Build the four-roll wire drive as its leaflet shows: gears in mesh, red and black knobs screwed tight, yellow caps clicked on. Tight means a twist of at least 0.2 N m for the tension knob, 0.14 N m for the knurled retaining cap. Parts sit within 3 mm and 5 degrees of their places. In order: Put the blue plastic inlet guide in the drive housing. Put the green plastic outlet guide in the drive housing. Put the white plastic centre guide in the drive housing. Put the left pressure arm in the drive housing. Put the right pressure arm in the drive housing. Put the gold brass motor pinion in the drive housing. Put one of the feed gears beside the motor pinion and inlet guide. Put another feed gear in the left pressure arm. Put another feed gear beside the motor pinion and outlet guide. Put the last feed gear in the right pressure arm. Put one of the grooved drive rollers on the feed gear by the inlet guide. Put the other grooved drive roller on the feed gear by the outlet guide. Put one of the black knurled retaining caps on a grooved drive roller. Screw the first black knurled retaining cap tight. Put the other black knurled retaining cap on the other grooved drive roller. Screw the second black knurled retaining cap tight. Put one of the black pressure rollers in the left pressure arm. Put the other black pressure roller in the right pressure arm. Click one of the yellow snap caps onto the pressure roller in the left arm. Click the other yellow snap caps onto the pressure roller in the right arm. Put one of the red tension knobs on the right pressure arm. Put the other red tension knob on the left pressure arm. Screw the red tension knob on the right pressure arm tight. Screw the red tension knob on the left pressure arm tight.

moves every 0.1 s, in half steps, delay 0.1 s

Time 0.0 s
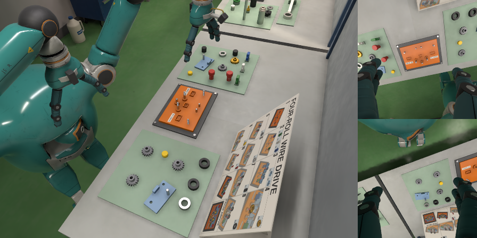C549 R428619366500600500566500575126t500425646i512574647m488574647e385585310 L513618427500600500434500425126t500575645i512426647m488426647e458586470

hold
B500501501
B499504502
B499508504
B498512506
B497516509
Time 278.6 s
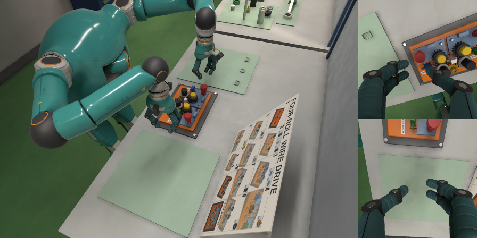C549 R480662380500600500596500471032t500475645i512524646m488524646e416617344 L518660453501600500425500434032t500525645i512476647m488476646e513617527

L523480601e487480592
L524500607
L522504599
L516516569
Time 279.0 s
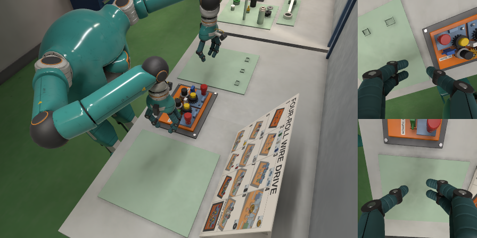C549 R480662380500600500596500471032t500475645i512524646m488524646e416617344 L523658475500600500425500434033t500525645i512476647m488476647e509615548

L509522537
L504516514
hold
L500502500
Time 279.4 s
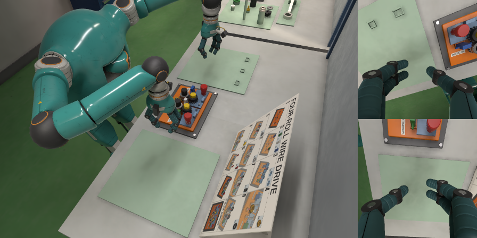C549 R480662380500600500596500471032t500475645i512524646m488524646e416617344 L524661480500600500425500434033t500525645i512476647m488476647e508616552

hold
L500500500
hold
hold
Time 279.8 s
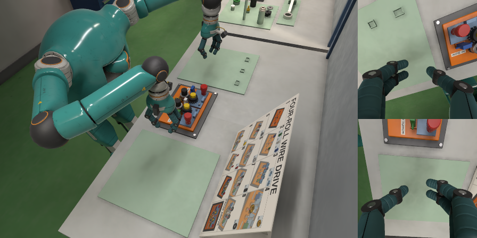C549 R480662380500600500596500471032t500475645i512524646m488524646e416617344 L524661480500600500425500434033t500525645i512476647m488476647e508616552

hold
hold
hold
hold
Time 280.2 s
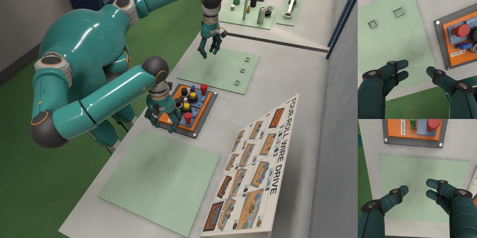C549 R480662380500600500596500471032t500475645i512524646m488524646e416617344 L524661480500600500425500434033t500525645i512476647m488476647e508616552

done
